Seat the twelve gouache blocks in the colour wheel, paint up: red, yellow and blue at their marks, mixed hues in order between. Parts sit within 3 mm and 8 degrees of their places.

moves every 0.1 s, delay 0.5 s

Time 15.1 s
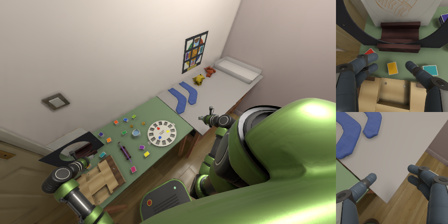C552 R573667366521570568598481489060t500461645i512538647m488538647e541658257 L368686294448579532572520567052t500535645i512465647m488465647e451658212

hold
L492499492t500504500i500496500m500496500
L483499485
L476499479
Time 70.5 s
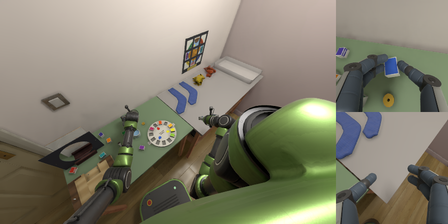C552 R573667366521571568598481489060t500461645i512538647m488538647e541658256 L416686380431563534560525576019t500518645i512484645m488480647e445649259

L551500460500533500500
L551500460500533500500
L551500460500534500500
L552500461500534500500
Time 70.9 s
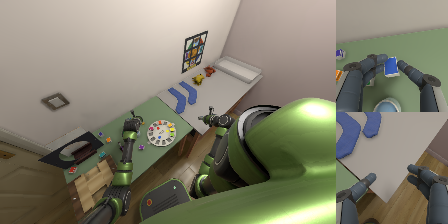C552 R573667366521570568598481489060t500461645i512538647m488538647e541658257 L432684368446563556582526551019t500518645i512484645m488480647e446656240

L552501461500534500500
L552501461499533500500
L549501463499532500500
L546501465499530500500
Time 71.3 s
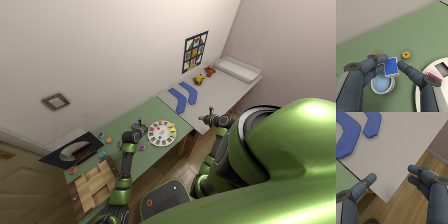C552 R573667366521570568598481489060t500461645i512538647m488538647e541658257 L450684356470563572595526517019t500518645i512484645m488480647e445658226

L539505471500526500500
L529512478500519500500
L518521486500512500500
L510531492500507499500
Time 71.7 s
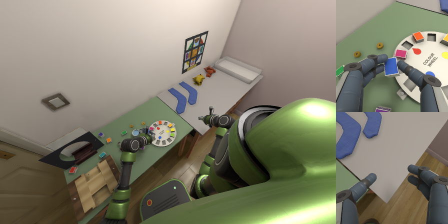C552 R573667366521570568598481489060t500461645i512538647m488538647e541658257 L467684343498563578595526481019t500518645i512484645m488480647e445659218

L504531496
L501521498
hold
Lm500506498
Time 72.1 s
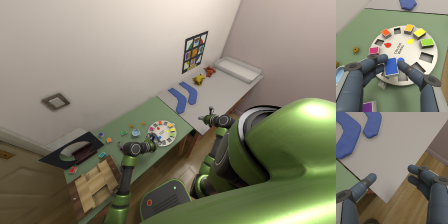C552 R573667366521571568598481489060t500461645i512538647m488538647e541658257 L480686335519563576586527456019t500518645i512484645m488480647e445659215

hold
hold
L500501499500499501500
L500503499
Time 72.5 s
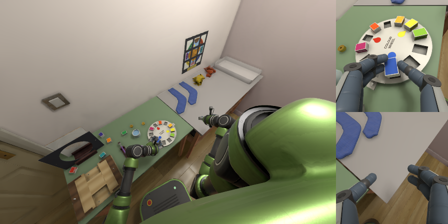C552 R573667366521571568598481489060t500461645i512538647m488538647e541658257 L482695333523562575584526452019t500518645i512484645m488480647e445659214

L500505499
L500506498
L500507498
L500507498
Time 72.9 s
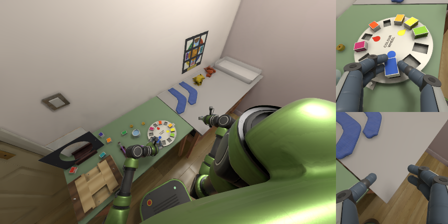C552 R573667366521570568598481489060t500461645i512538647m488538647e541658257 L482695333523562575584526452019t500518645i512484645m488481646e445659214

L500506499
L500505499
hold
hold
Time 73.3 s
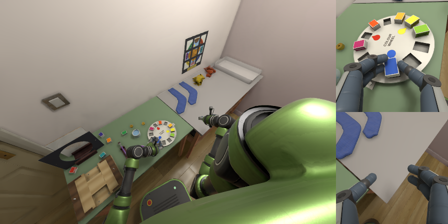C552 R573667366521571568598481489060t500461645i512538647m488538647e541658257 L482697333522563575584527453019t500518645i512484645m488481646e444659214

hold
Lt500499500m500503499
Lt500501500m500501500
Lt500502500i500498500m500499500
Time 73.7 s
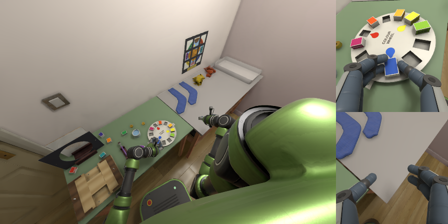C552 R573667366521570568598481489060t500461645i512538647m488538647e541658257 L482699333522563575584526453019t500518645i512484645m488481646e444659214

Lt500503500i500497500m500497500
Lt500504500i500495500m500496500
Lt500509501i500491501m500492500
Lt500521500i500483501m500485500
Lt500525500i500484501m500486500
Lt500524500i500488501
L500502499499500501500t500520500
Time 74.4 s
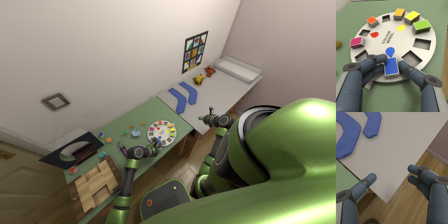C552 R573667366521570568598481489060t500461645i512538647m488538647e541658257 L482699333522563575584527453023t500520644i512482645m488478647e444659214

Lt500511500i500497500
hold
Lt500506501
L502501497
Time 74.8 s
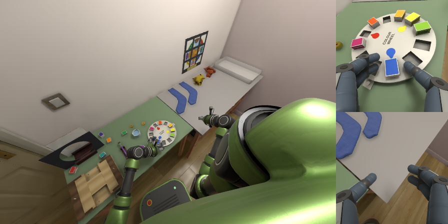C552 R573667367521570568598481489060t500461645i512538647m488538647e541658257 L482699333522562575584526453056t500538644i512465646m488464647e445659214

L501498497t500505501
L501494497t500504501
L496490496499499500500t500503501
L487487492498497500500
L471488489497494499500t500497500
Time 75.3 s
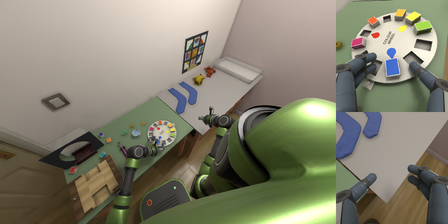C552 R573667366521570568598481489060t500461645i512538647m488538647e541658257 L482698334522563575584526453063t500543645i512462646m488462647e445659214

L456491484495491499500t500494499
L445494481494489498500
L442496479494488498500
L448498481495489498500
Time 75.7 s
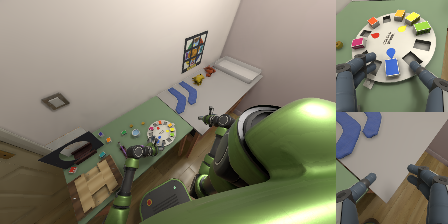C552 R573667366521571568598481489060t500461645i512538647m488538647e541658257 L481697333521564574584526453066t500545646i512462646m488462647e444659213

L459499484496491499500
L472499489497494499500
L485499494498497500500
hold
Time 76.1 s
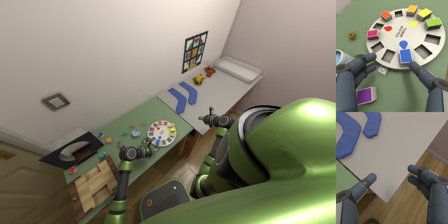C552 R573667366521570568598481489060t500461645i512538647m488538647e541658257 L467694328515567572589523460061t500540645i512462646m488462647e445658208

hold
hold
hold
L500507499t500492500i500508500m500508500
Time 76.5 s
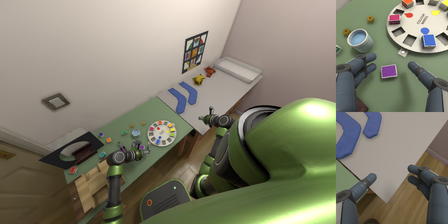C552 R573667366521570568598481489060t500461645i512538647m488538647e541658257 L454694323510570570593519468061t500540645i512462646m488462647e447658205

L500515499t500488500i500512500m500512500
L500518499t500488500i500512500m500512500
L500516499t500492500i500507500m500507500
L500510499t500497499m500503499
Lt500498500i500503500m500503500
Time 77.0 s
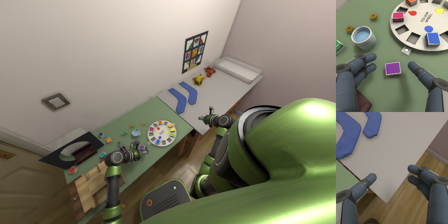C552 R573667366521570568598481489060t500461645i512538647m488538647e541658257 L453694323509571570593519468060t500540645i512462646m488462647e447658205

Li500501500m500502500
Lt500496499i500503499m500503499
Lt500501500i500501500m500501500
Lt500497500i500503500m500502500
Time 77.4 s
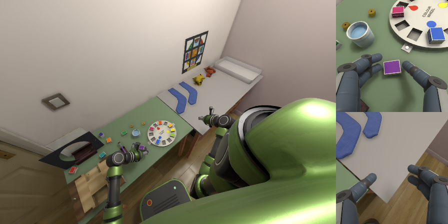C552 R573667366521570568598481489060t500461645i512538647m488538647e541658257 L453699323509571570593519468036t500527645i512474647m488474647e447658205

Lt500496499i500504499m500503499
Li500503499
L500497499t500496499i500503499m500505499
L500492499
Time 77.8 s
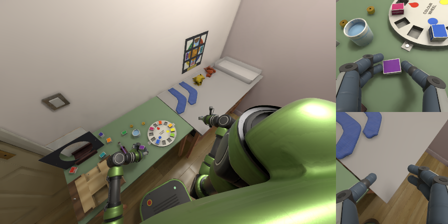C552 R573667366521570568598481489060t500461645i512538647m488538647e541658257 L453700323509571570593519468031t500525645i512477646m488477646e447658205

L502485502500499500500
L504479506500497500500
L509478515500494500500
L514482525500490500500
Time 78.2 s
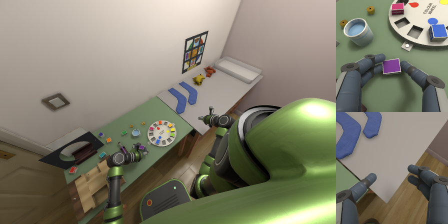C552 R573667366521570568598481489060t500461645i512538647m488538647e541658257 L453700323509571570593519468028t500523644i512480645m488477646e447658205

L520488534500487500500
L523494541500485500500
L525498544501484500500
L525500544501483500500
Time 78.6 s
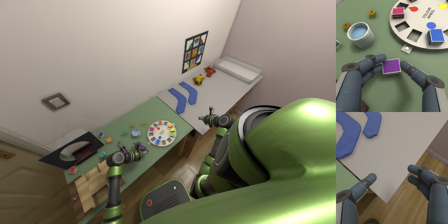C552 R573667366521570568598481489060t500461645i512538647m488538647e541658257 L454696325508571570593519470027t500523644i512481645m488477646e446658206

L523503539501485499500
L518507531501488499500
L512509520501492500500
hold
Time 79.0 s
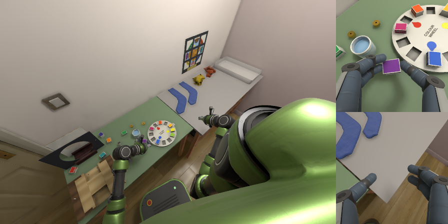C552 R573667366521570568598481489060t500461645i512538647m488538647e541658257 L459692336498571570597520484027t500523644i512481645m488477646e445659215

hold
hold
L500500499
hold
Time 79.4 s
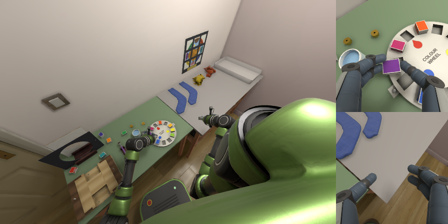C552 R573667366521571568598481489060t500461645i512538647m488538647e541658257 L466694348486571569598519500027t500523644i512481645m488477646e446658225

hold
L500501499
L501503499
L501505499
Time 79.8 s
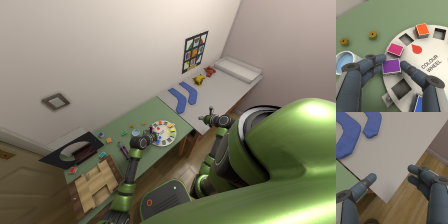C552 R573667366521570568598481489060t500461645i512538647m488538647e541658257 L467695350484570569598520502027t500523644i512481645m488477646e446658226

L501506499
L500506499
L500507499
L500507499
L500505499
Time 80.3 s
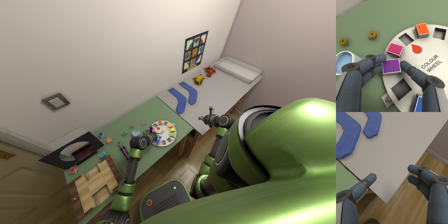C552 R573667366521571568598481489060t500461645i512538647m488538647e541658257 L467695350484570569598520502027t500523644i512481645m488477646e446658226

L500503499
hold
hold
hold
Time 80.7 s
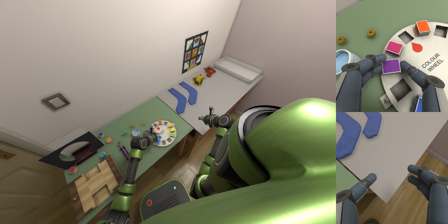C552 R573667366521570568598481489060t500461645i512538647m488538647e541658257 L468698350484570569598520502027t500523644i512481645m488477646e446658226

Lt500499500m500503499
Lt500501500m500501500
L499499498t500502500i500498500m500498500
Lt500503500i500497500m500497500
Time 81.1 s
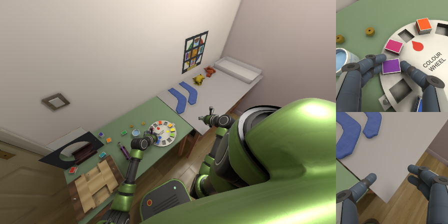C552 R573667366521570568598481489060t500461645i512538647m488538647e541658257 L468699350484570569598520502027t500523644i512481645m488477646e446658226

Lt500504500i500495500m500496500
Lt500509501i500490501m500492500
Lt500517501i500485501m500488500
Lt500518501i500487501
Lt500517500i500491500
L501502499499500501500t500514500
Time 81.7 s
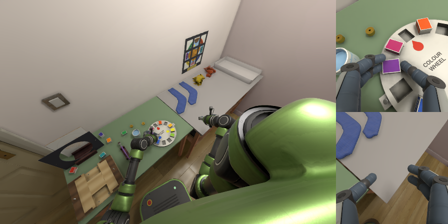C552 R573667366521571568598481489060t500461645i512538647m488538647e541658257 L467699350484570569598520502032t500525644i512478645m488474647e446658226

Li500498500
hold
L500503499
Lt500506500
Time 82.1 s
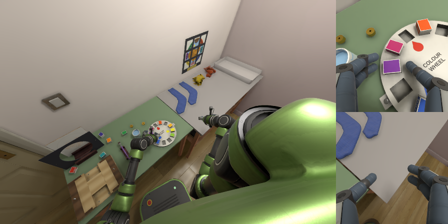C552 R573667366521570568598481489060t500461645i512538647m488538647e541658257 L467698350484570569598519503058t500539645i512464646m488463647e446658226

L500500499t500505501
L500495499
L498488498500499501500t500504501
L493480497500497500500t500501500
L485472496500494500500t500495500
L476467494500492500500t500493500
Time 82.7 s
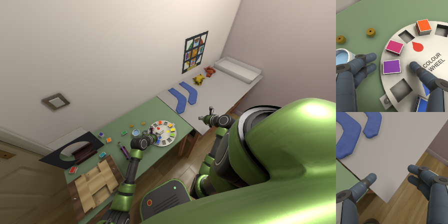C552 R573667367521570568598481489060t500461645i512538647m488538647e541658257 L467698351484570569598519502064t500543645i512463646m488462646e446658226

L473467494500491500500t500494500
L475472494500492500500
L482480496500494500500
L490489497500496500500
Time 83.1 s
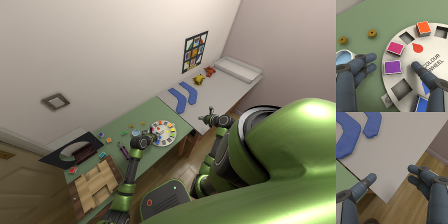C552 R573667366521571568598481489060t500461645i512538647m488538647e541658257 L466694350483571569598520504067t500546646i512463646m488462646e446658225

hold
hold
hold
B500500501
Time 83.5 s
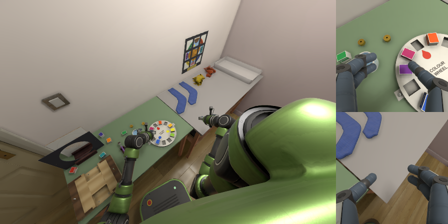C552 R573667366521570568598481489060t500461645i512538647m488538647e541658257 L458685348477571567597520513060t500540646i512463646m488462646e446658225

B501502509
B503506523
B506510541
L497500499 B507514556
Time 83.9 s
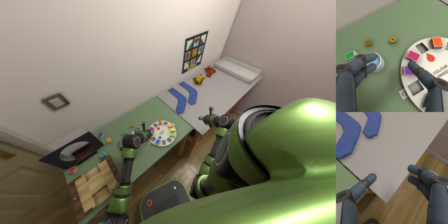C552 R573667366521570568598481489060t500461645i512538647m488538647e541658257 L456683348475571566597520515060t500540646i512463646m488462646e446658224

B508517567
B509518572
B509518572
B508517568
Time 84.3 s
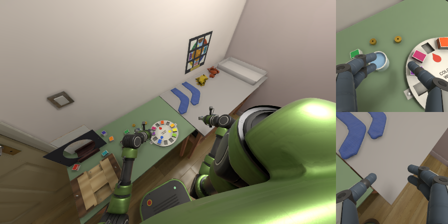C552 R572668366521571568598481490060t500461645i512538647m488538647e539658257 L456683348475571566597520515060t500540646i512463646m488462646e444658225

B507515559
B506511546
B504507530
hold
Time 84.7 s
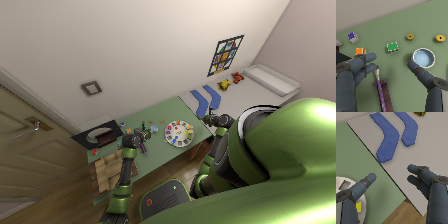C552 R573667366521570568597480489060t500461645i512538647m488538647e541658257 L456683348475571566597519515060t500540646i512463646m488462646e446658224

hold
hold
hold
hold
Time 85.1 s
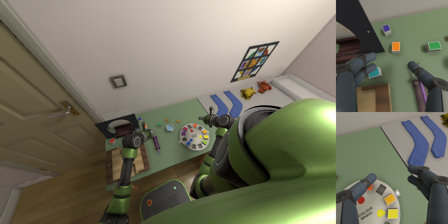C552 R574667366522570568597480489060t500461645i512538647m488538647e542658257 L457683348476571566597519515060t500540646i512463646m488462646e446658224

hold
hold
hold
hold
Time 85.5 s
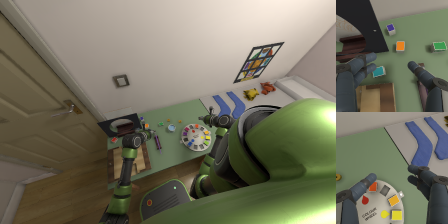C552 R573668366521571568598481489060t500461645i512538647m488538647e540658257 L456683348475571566597520515060t500540646i512463646m488462646e445658224

L494505497500498500500
L487512496500495500500
L477521493500492500500
L472526492501490500500
L472525491501491500500
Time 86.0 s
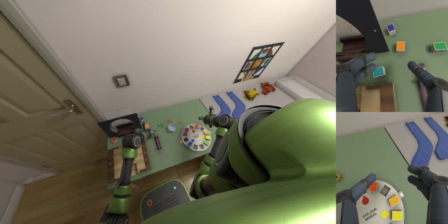C552 R573667366521570568598481489060t500461645i512538647m488538647e541658257 L456683348475571566597520515060t500540646i512463646m488462646e446658224

L477520493501492500500
L486513495
L493506497
hold
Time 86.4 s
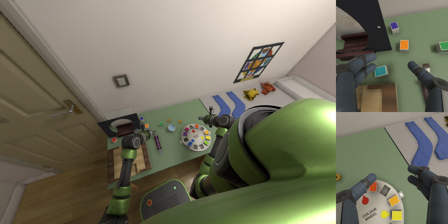C552 R573667366521571568598481489060t500461645i512538647m488538647e541658257 L452687347472571564596520521060t500540646i512463646m488462646e445659222

hold
hold
L500507499t500492500i500508500m500508500
L499514499t500488500i500512500m500512500
